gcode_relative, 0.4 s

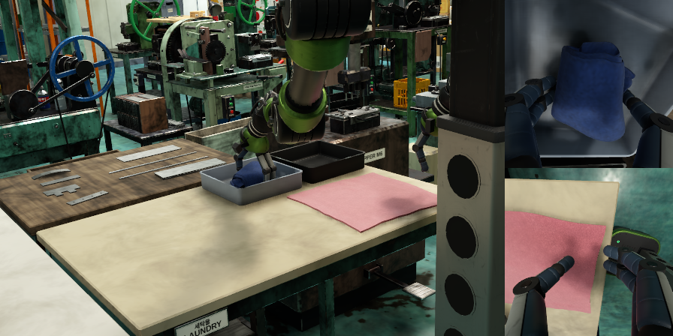R 412 -264 90, 4 2 -100, -95 -32 -5, 41, tips 0 -30 145, 12 28 146, -12 28 147. L 775 70 28, 13 5 -99, 92 36 14, 87, tips 0 52 145, 12 -53 146, -12 -52 146. Base. Camera -782 717 581, 88 -37 -29, -40 -91 -7

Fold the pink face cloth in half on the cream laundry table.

T1 G91 G1 X0.0 Y0.0 Z0.0 A0.0 B0.0 C0.0 S40.7
T2 G91 G1 X-0.2 Y0.1 Z4.8 A0.0 B0.0 C0.0 S86.1
T2 M100 (index) 0.0 1.7 0.1
